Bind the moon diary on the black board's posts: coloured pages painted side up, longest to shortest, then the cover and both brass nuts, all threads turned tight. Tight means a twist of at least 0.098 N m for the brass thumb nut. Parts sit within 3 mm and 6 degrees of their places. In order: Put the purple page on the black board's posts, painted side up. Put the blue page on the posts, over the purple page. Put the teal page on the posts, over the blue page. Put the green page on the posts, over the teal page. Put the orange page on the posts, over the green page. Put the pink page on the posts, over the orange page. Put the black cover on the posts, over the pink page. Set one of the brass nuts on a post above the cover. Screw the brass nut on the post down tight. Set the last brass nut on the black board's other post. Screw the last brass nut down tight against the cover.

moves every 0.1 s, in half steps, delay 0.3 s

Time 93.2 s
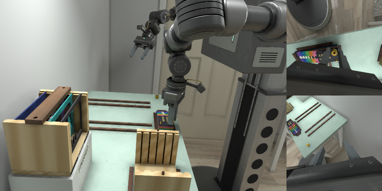C522 R492573566461570441416500554063e561513652 L530602438500600500467500405026e528506384

hold
L500500500500546500494
L500500500500592500500e499492502
L500500500500612500500
L500500500500612500500
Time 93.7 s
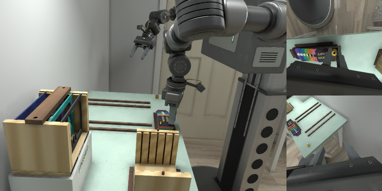C522 R492573566461571441416500554063e561513652 L530603438500600500466500406016e528506384

L500500500500614500500
L500500500500612500500e499492502
L500500500500614500500
L500500500500614500500
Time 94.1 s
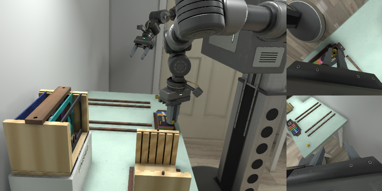C522 R492573566461571441416500554063e561513652 L530603438500600500409500459016e528506384

L500500500500612500500
L500500500500614500500
L500500500500614500500e499494504
L500500500500612500500
